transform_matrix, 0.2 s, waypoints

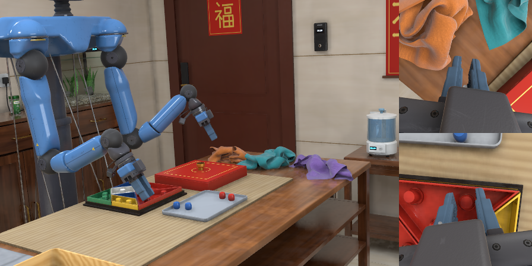R 541 -163 874, 51 13 -85, 25 -97 0, 30. L 413 454 952, 35 26 -90, 55 -83 -2, 13. Base. Camera 1698 -1468 1386, -57 80 -18, 82 57 -6
right matrix: 0.823 0.255 0.507 0.541 0.216 -0.967 0.135 -0.163 0.525 -0.001 -0.851 0.874; gripper: 0.030
left matrix: 0.755 0.552 0.355 0.413 0.489 -0.834 0.256 0.454 0.437 -0.020 -0.899 0.952; gripper: 0.013
base: 0.000 0.000 0.000

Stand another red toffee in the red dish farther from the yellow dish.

right matrix: 0.823 0.255 0.508 0.547 0.216 -0.967 0.134 -0.158 0.525 -0.001 -0.851 0.895
left matrix: 0.755 0.552 0.355 0.413 0.489 -0.834 0.257 0.454 0.437 -0.020 -0.899 0.953
base: 0.000 0.000 0.001
